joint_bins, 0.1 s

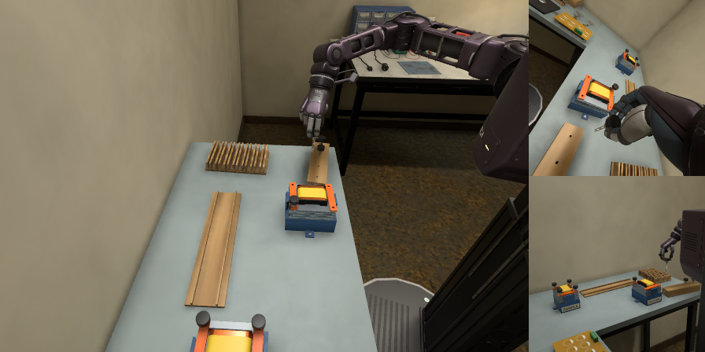R joints 92 42 -98 95 115 -55 -43, 489 -65 206, -1 -1 -100, 5 100 -1, 18, tips 13 23 105, 20 53 105, 5 54 105, -8 36 47, -18 35 43. Torso joints 750. Base. Camera 382 652 662, 25 -71 -66, -94 -34 1

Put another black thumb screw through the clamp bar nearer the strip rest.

126 111 131 110 134 117 111 9 128 128 128 128 128 128 128 128 128 128 128 128 128 128 128 128 128 128 128
